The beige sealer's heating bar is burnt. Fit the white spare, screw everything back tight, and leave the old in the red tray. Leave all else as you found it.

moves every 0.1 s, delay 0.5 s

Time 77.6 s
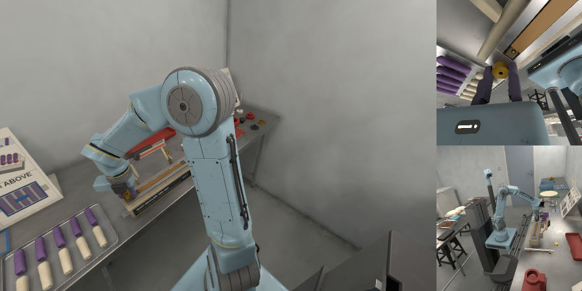C539 R426620327500600500598500520027e494527308

R462494526500501500500
R459499529501503500500
R459505533501508500500
R462509537500516500500
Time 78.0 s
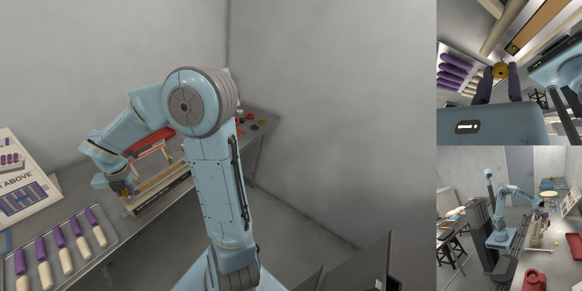C539 R424616328500600500598500520027e494527309

R468515539500524501500
R472519541501532501500
R477523542501538501500
R481525541501540501500
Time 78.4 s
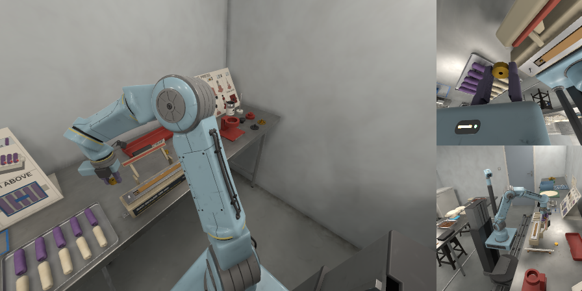C539 R407615340501600500599499514027e481536323

R484527539500538500500
R486527533500533500500
R492524520501520501500
R497520507501508501500
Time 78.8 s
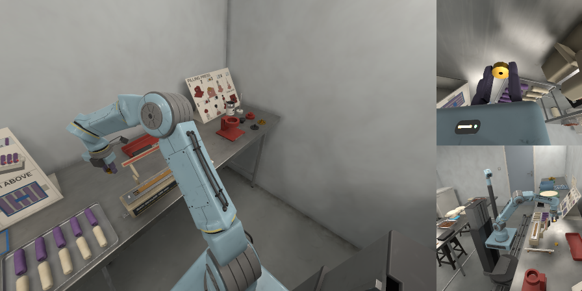C539 R394623358500600500595500469027e468547332

R500513501
R501509500
hold
R500501500
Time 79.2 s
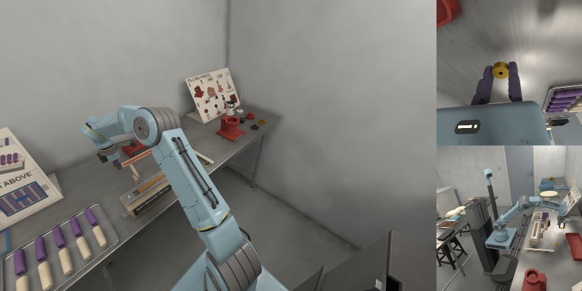C539 R389635371500600500572499430027e459558338

hold
hold
R500501500500500500513
hold
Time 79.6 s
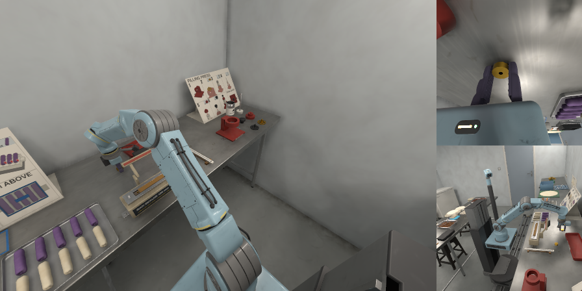C539 R388639371500600500570500429027e458559339

hold
hold
hold
hold
R501494499
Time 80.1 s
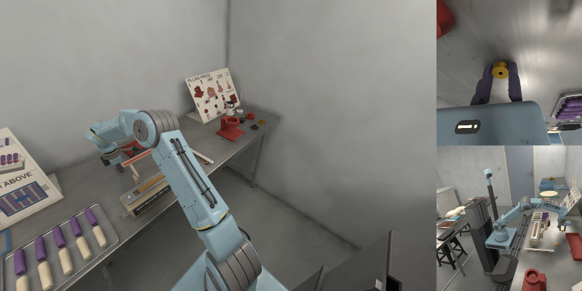C539 R388639371500600500570500429037e458559339

R502486498
R502472498
R501460499
R504450497e510485490
R508449493500499500522e513482489
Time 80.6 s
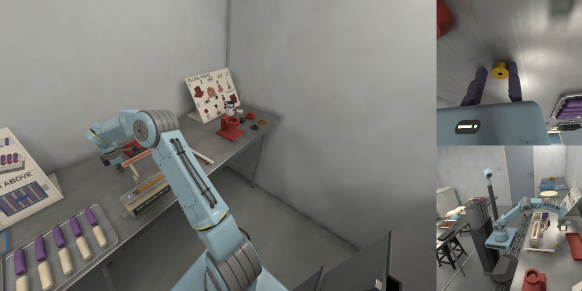C539 R389638371500600500570500429040e459559338

R517452487
R526458480
R534467474500499499500
R539474471
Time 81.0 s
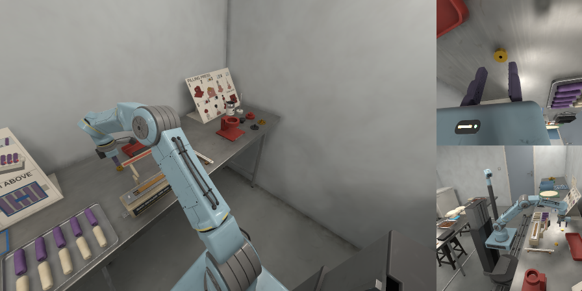C539 R390619370500600500571500429040e462553335

R543480471499499500500
R546485474499498500500
R549490478
R552494481500499500500
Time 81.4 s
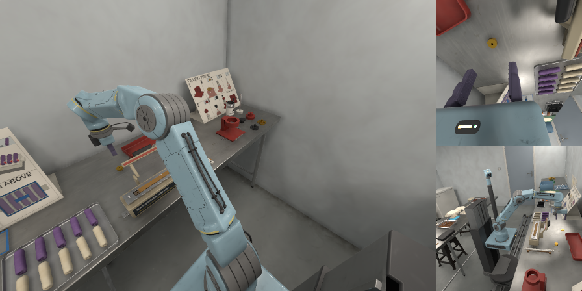C539 R400604362500600501571500430062e473541326

R554500486500499500500
R554507490500498499500
R550518493
R543529494499499500500
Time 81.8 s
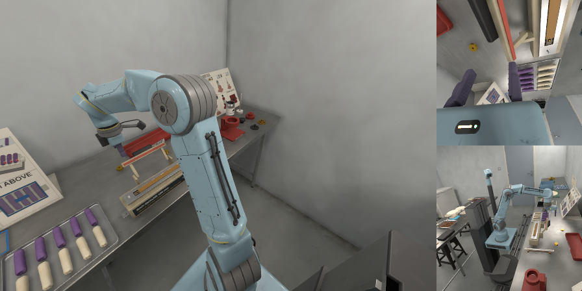C539 R420597351500600500573500432062e489529311

R527541496
R513549499
R503546501
R500534501
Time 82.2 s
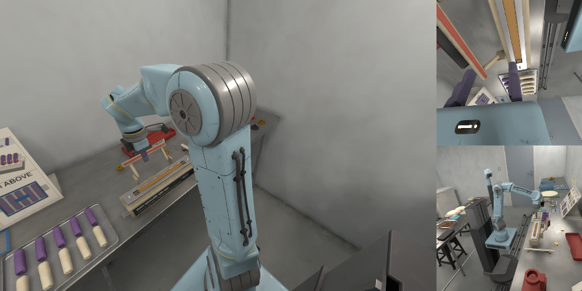C539 R444601346500600500575500433062e501523295

R499521501
R497511502
R498503501
hold
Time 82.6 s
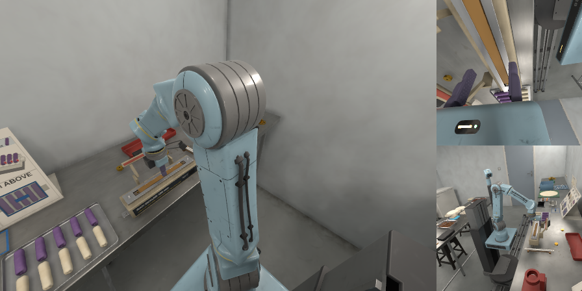C539 R450620346500600499575499434062e501523299

hold
R500500500500500500460
R500500500500500500460
R500500500500500500460
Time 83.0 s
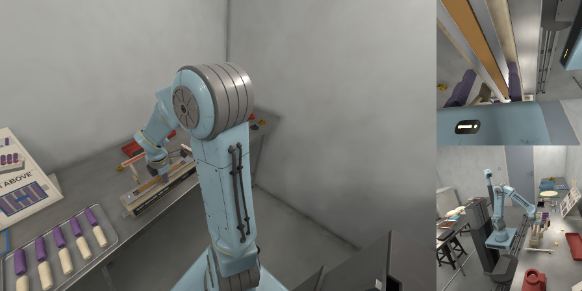C539 R449625346500600500575500434062e499525303

R500500500500500500460
R500500500500500500490
R500500500500500500490
R500500500500500500490
hold
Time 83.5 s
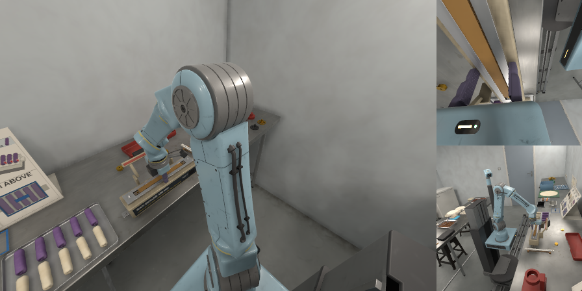C539 R449625346500600500575500434048e499525303

hold
hold
hold
hold
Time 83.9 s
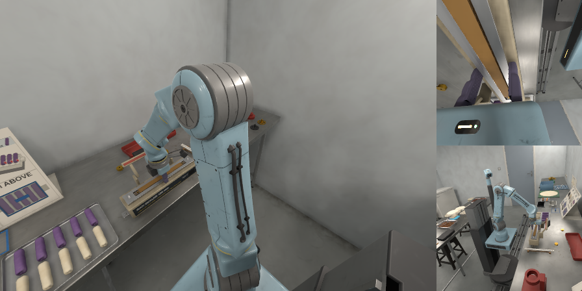C539 R449625346500600500575500434047e499525303

R500493500
R500486500
R500479499
R497476498501502500500
R484478488501510500500
R468481477500518500500
R460486470500522500500
R458490468500523500500
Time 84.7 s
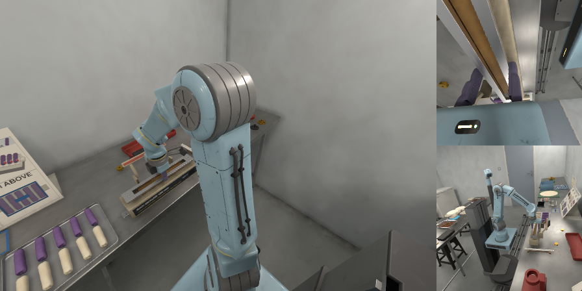C539 R449620346500600500575500434047e500524300

R455492469500525501500
R453492472500527501500
R450494480499530500500
R448497490499531500500
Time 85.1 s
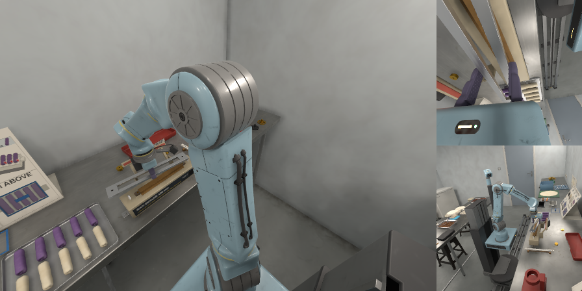C539 R438611338501600500558500418047e498523296

R447501504500532500500
R450503516500531501500
R454506527500529501500
R459509534500527500500
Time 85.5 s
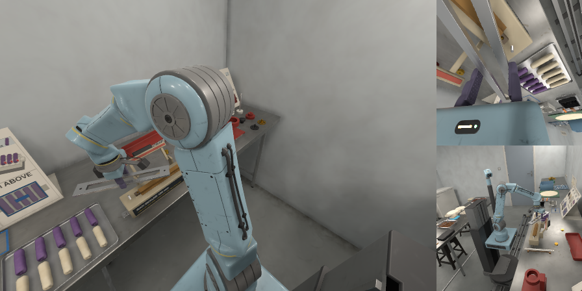C539 R415608325501600500515500401047e489526301

R462511537500525500500e464529525
R464515537501523501500e465531524
R467523534501522501500
R473532527500518501500
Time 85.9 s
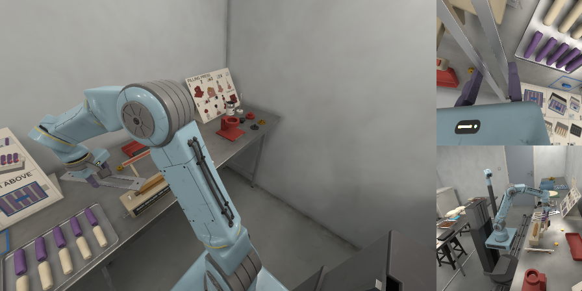C539 R396610331500600499474500403047e472534310

R484541517500511500500
R494546508
R499537501
R501524501
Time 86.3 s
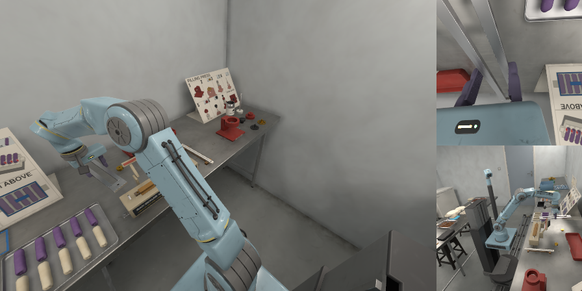C539 R380617347500600500442500419047e456548320

R501514500
R500509500
R500503500
hold
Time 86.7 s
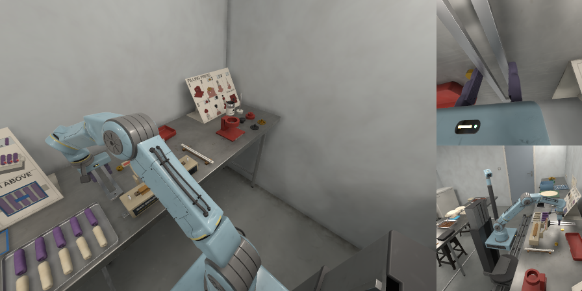C539 R376636351500600499434500425047e449557325

hold
hold
R500500500500500500515
hold
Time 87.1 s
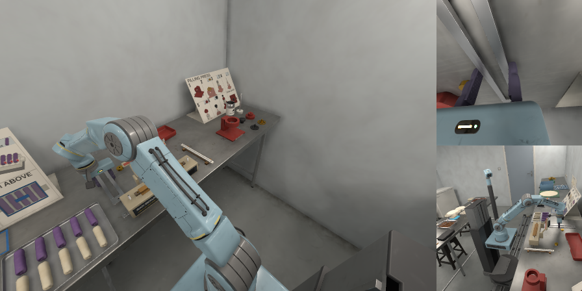C539 R376639351500600499434500425047e448558326

hold
hold
hold
hold
R499495498
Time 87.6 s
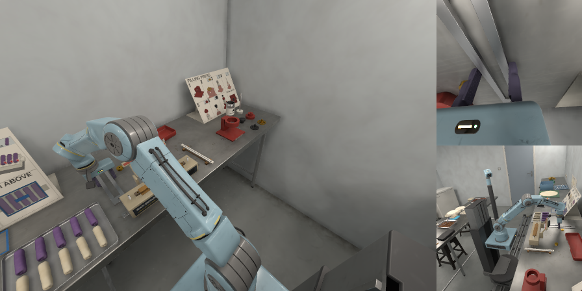C539 R376639351500600499434500425062e448558326

R499488496
R504478493500497500500
R512471488500492500470
R523472478500485500500
R531477469500480500500
R535479465500478500500
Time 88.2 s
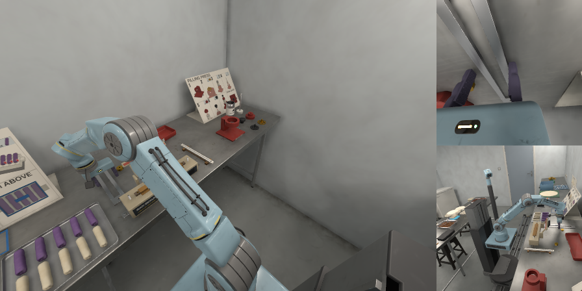C539 R375637351500600499434500425062e448557325

R536480466500477500500
R538481468500475499500
R540481471500474499500
R543483480500472499500e541477482
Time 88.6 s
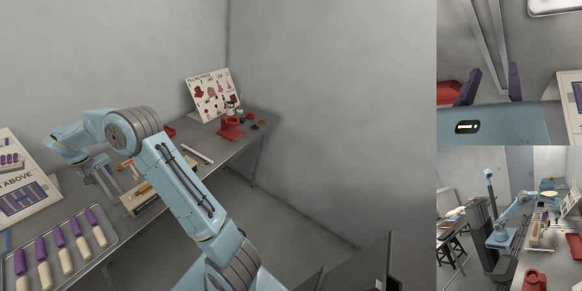C539 R386624340500600500454500411032e458546319

R549484489500470500500
R550487502499470500500
R549489513500469499500
R546493524500471499500
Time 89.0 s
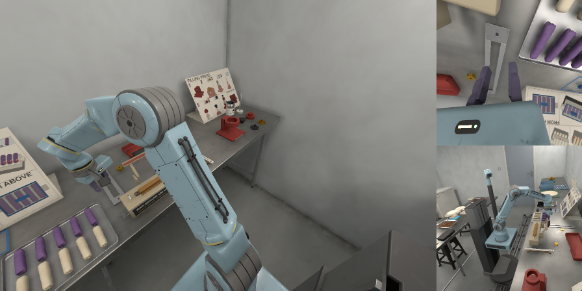C539 R401617328500600500485500401032e474533310

R543496529500474500500
R542498533500475500500
R540501532500476499500
R534513529500479499500
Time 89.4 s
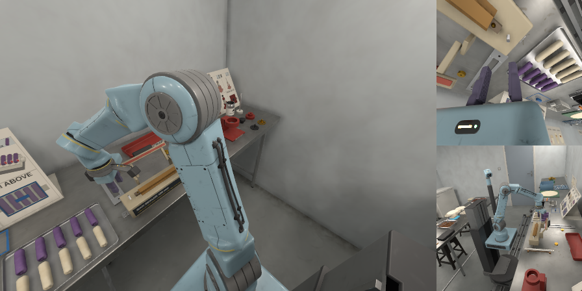C539 R424610329500600500535500406032e492525302

R526525523500483500500
R514530513500491500500
R505529505500497500500
R498520501
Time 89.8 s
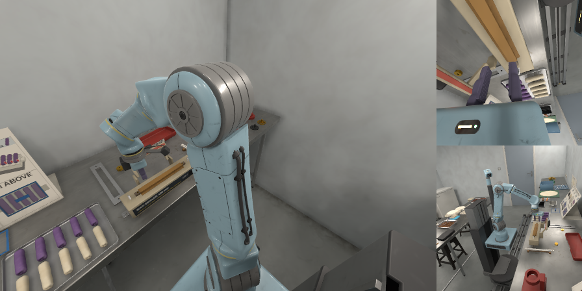C539 R442611343500600500567500425032e500523298

R497510502500500500468
hold
hold
hold
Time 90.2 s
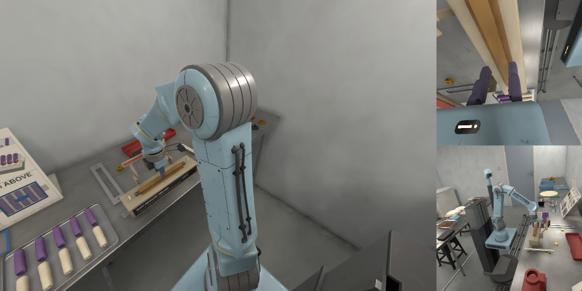C539 R447622348500600500575500434032e500525305

hold
hold
hold
hold
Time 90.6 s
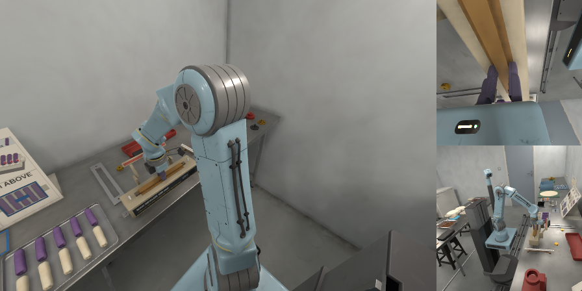C539 R446624349500600500575500434019e499526307

R500494500
R500486500
R500475500
R503468503
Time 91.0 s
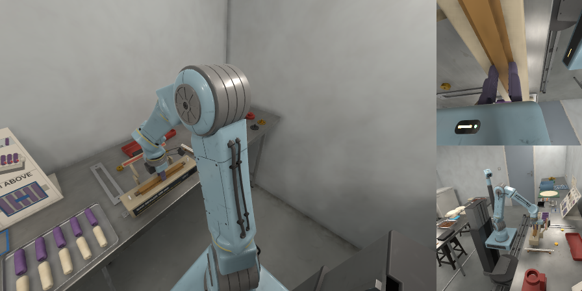C539 R446624349500600500575500434018e499526307

R512469516
R522477530
R529487540
R531494542500501499500
